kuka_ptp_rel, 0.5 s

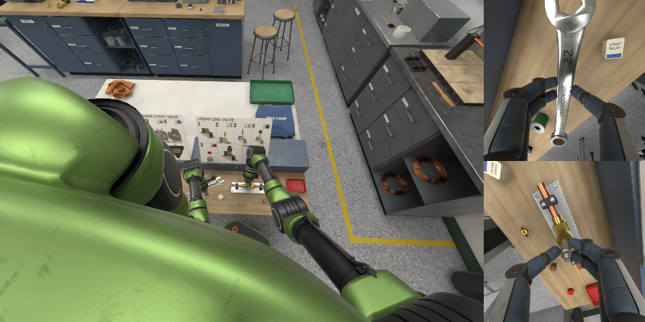R joints -45 29 44 24 -106 37, 393 149 910, 1 0 -100, 99 13 1, 12, tips 0 -15 145, 12 14 147, -12 14 146. L joints 44 -18 97 5 -110 10, 240 372 874, 8 13 -99, -58 -80 -16, 16, tips 0 17 145, 12 -17 146, -12 -17 146. Torso joints 832. Base. Head 29 63. Camera 89 34 1817, 40 21 -89, 48 -88 0

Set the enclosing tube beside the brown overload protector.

R: PTP_REL {A1 1.78, A2 -12.99, A3 19.56, A4 11.04, A5 28.70, A6 48.96}
R: GRIP(23.4)
R: SET_thumb({thumb_x 0.0, thumb_y -4.4, thumb_z 0.5})
R: SET_index({index_x 0.0, index_y 4.4, index_z -0.1})
R: SET_middle({middle_x 0.0, middle_y 4.1, middle_z 0.0})
L: PTP_REL {A1 0.12, A2 0.12, A3 -0.16, A4 -0.04, A5 -0.01, A6 -0.13}
L: GRIP(1.8)
